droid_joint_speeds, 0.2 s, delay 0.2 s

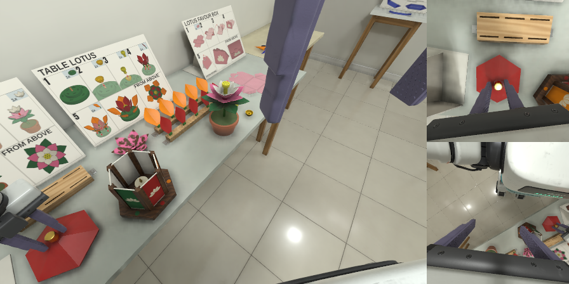R joints -31 139 85 110 -35 105 -105, 263 -155 448, 0 0 -100, 0 100 0, 128. L joints 108 80 -126 126 -99 73 98, 335 352 62, 0 0 -100, 79 -62 0, 36. Torso joints 376. Base. Camera 147 -14 542, 65 -12 -75, -18 -98 0

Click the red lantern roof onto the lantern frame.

[0.00, 0.00, 0.00, 0.00, 0.00, 0.00, 0.00, 0.00, 0.00, 0.00, 0.00, 0.00, 0.00, 0.00, 0.00, 1.00, 0.000, 0.000, 0.000, 0.00]
